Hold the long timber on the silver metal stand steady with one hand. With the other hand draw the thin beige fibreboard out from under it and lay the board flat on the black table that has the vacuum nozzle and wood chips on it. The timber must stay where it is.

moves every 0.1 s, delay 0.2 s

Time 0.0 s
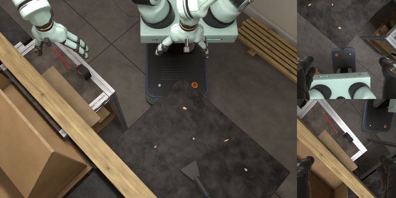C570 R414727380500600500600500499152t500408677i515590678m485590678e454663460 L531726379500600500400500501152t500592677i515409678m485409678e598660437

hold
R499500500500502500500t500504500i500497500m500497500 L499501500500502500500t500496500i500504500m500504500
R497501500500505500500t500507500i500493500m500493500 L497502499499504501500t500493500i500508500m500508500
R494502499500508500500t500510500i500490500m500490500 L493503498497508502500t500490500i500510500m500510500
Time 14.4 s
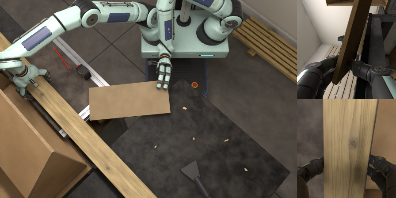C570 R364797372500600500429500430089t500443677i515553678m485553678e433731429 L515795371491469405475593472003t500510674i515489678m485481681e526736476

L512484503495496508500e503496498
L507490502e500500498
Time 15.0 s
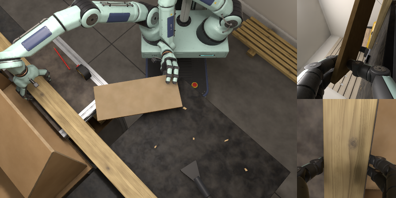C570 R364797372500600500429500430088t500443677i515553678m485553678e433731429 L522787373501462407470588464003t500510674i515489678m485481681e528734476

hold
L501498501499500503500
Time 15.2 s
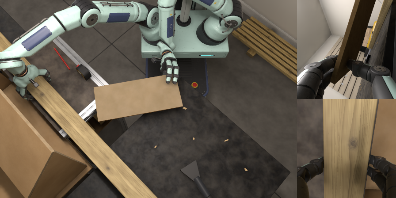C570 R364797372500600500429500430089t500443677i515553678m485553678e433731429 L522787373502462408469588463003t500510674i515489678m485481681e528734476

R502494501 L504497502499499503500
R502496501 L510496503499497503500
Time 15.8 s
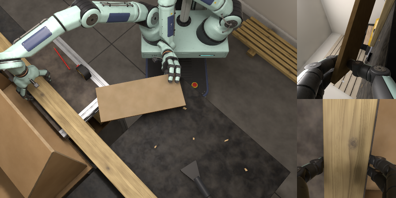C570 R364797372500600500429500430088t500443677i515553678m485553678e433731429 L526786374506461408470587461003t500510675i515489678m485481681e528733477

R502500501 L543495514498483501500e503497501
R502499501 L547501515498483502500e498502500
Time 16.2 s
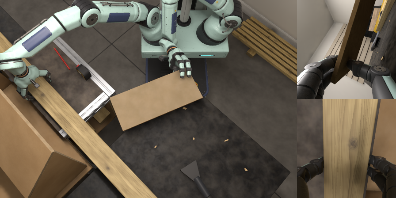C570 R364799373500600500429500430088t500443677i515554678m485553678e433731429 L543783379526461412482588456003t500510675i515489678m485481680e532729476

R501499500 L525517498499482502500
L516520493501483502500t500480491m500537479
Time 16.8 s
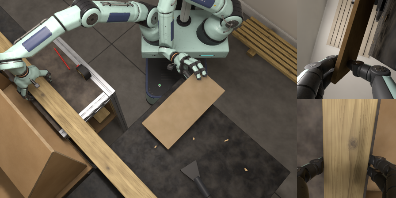C570 R364799372500600500429500430089t500442677i515553678m485553678e433731429 L558793379555466424498591458003t500511675i515489678m485481680e527735466

L496510496511498502500e514487483
L497508498511499501500e515486484
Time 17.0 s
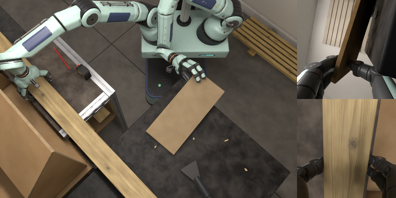C570 R364799373500600500429500430089t500442677i515553678m485553678e432731429 L557796378558473423499594467003t500511675i515489678m485482680e530732463

L499507499510500501500e516486486
L500507499510500501500e515487488
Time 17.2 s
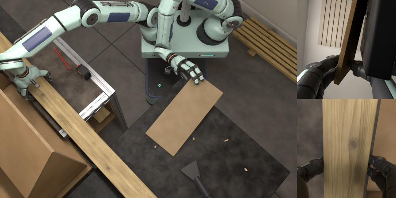C570 R364799373500600500429500430089t500442677i515553678m485553678e432731429 L556799377559481422499597475003t500512675i515489678m485484679e533729459

L500507499510500501500t500477489m500532482e515488489
L500506499510500501500
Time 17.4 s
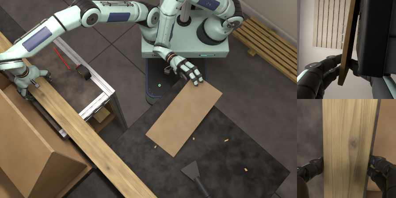C570 R364799373500600500429500430089t500442677i515553678m485553678e432731429 L556801377559487420499599483003t500513676i515490678m485485678e536726457

L500505500508500500500
Rt500531496i500474497m500474497 L500503500506500500500t500477489i500518491m500526486
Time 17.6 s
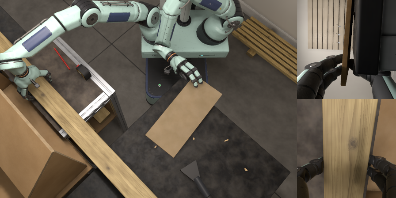C570 R364799373500600500429500430089t500442677i515553678m485553678e432731429 L556803377559493419499600491002t500513676i515489678m485487677e540724454

Rt500515499i500487499m500487499 L500503500505500499500t500489495i500509496m500513494
Rt500499500i500500501m500500501 Lt500500499i500501500m500499500
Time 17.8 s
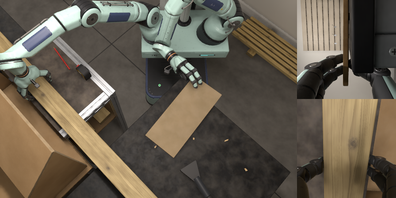C570 R364799373500600500429500430089t500442677i515553678m485553678e432731429 L556804377559498419499600496002t500513677i515489678m485488677e542722453

R501500500i500501500m500501500 Lt500501500i500501500
Li500501500m500498501
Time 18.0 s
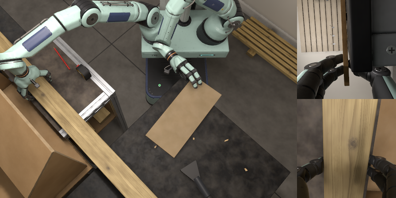C570 R364799373500600500429500430089t500441676i515553678m485553678e433731429 L556804377559500419500600500004t500514677i515488678m485488677e542722452

Rt500501500i500501500m500501500 Lt500500499i500500499m500499500
Rt500499500i500501500m500501500 Lt500501500i500500499m500498500
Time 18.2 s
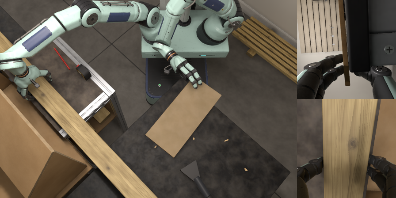C570 R364799373500600500429500430092t500440677i515555678m485555678e433731429 L556804377559500419500600500006t500515677i515487679m485487677e542722452

Rt500495500i500505500m500505500 Lt500505500i500496499m500494500
Rt500491500i500510500m500510500 Lt500509500i500491499m500490500
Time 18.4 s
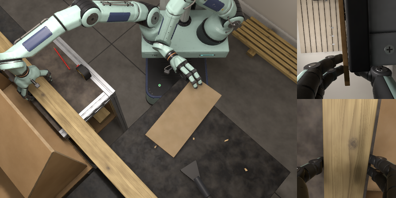C570 R364799373500600500429500430093t500440677i515556678m485555678e433731429 L556804377559500419500600500007t500516677i515486679m485486678e542722452

Rt500490500i500511500m500511500 Lt500507500i500490499
Rt500495500 Lm500495501
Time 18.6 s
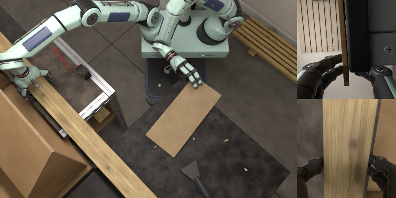C570 R364799373500600500429500430099t500437677i515558678m485558678e433731429 L556804377559500419500600500013t500518677i515483678m485483678e542722452

Rt500499500i500503500 Li500498501m500499501
Li500501501m500501500
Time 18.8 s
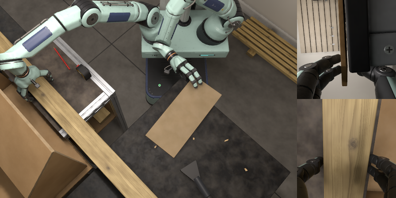C570 R364799372500600500429500430113t500431677i515566678m485566678e433731429 L556804377559500419500600500024t500524677i515477677m485477678e542722452

hold
hold
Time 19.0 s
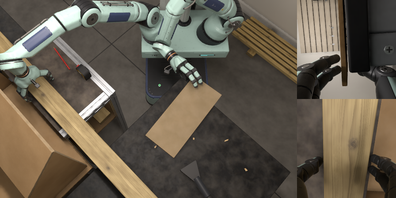C570 R364799373500600500429500430114t500431677i515567678m485567678e433731429 L556804377559500419500600500026t500524677i515475678m485476678e542722452

Li500501500
hold
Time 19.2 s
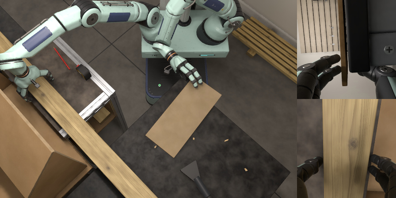C570 R364799373500600500429500430114t500431677i515567678m485567678e433731429 L556804377559500419500600500025t500524677i515477678m485477678e542722452

hold
R500493500 L504500505t500502500i500498500m500498500
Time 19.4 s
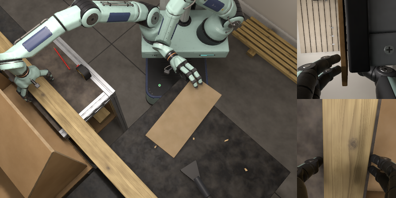C570 R364799373500600500429500430114t500431677i515567678m485567678e433731429 L556804377559500419500600500024t500524677i515477678m485477678e542722452

R500486500 L509500511t500504500i500496500m500496500
R500477501 L515500518
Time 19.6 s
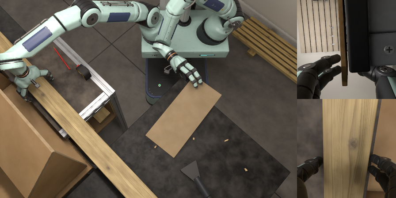C570 R364799373500600500429500430114t500431677i515567678m485567678e433731429 L556804377559500419500600500024t500524677i515477678m485477678e542722453

R501470501 L519499523
R506464503 L523494529
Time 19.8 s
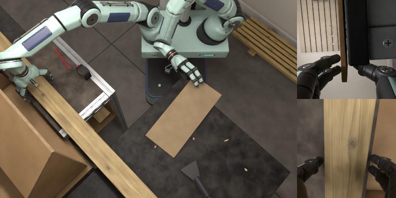C570 R364795373500600500429500430114t500431677i515567678m485567678e433731429 L558804380559500419500600500029t500526677i515475678m485475678e543721455

R511461506 L524487530
R515465509 L520475524e528477519
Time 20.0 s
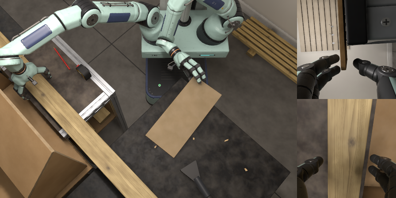C570 R364788373500600500429500430114t500431677i515567678m485567678e433731429 L562804385558500419500600500032t500528677i515474678m485473678e544719460

R516474509 L513465516e538473515
R513482507 L507463508
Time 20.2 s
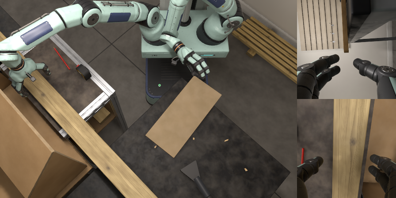C570 R367780374500600500429500430114t500431677i515567678m485567678e435728430 L568801392558500419500600500032t500528677i515473678m485473678e550714464

R509488505 L503467503
R505495502 L501476501
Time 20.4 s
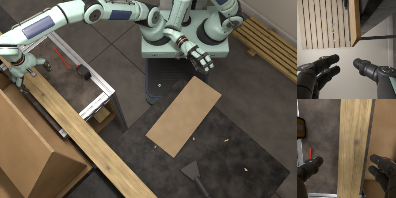C570 R371775376500600500429500430114t500431677i515567678m485567678e437725432 L570793395558500419500600500032t500528677i515473678m485473678e559708467

L500484500
L500492500
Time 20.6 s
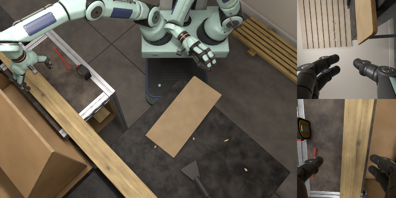C570 R372773377500600500429500430114t500431677i515567678m485567678e438724433 L570786395558501419500600500032t500528677i515473678m485473678e565705468

L500497500
hold
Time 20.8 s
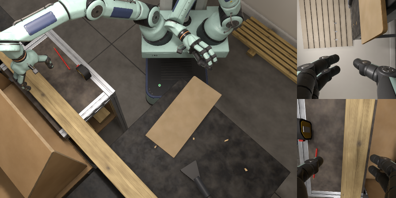C570 R372773377500600500429500430114t500431677i515567678m485567678e438724433 L570784395559500419500600500032t500528677i515473678m485473678e567704469

hold
hold
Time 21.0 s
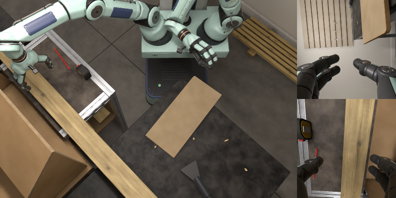C570 R372773377500600500429500430114t500431677i515567678m485567678e438724433 L571783395559500419500600500032t500528677i515473678m485473678e566704469

hold
hold
R500499500
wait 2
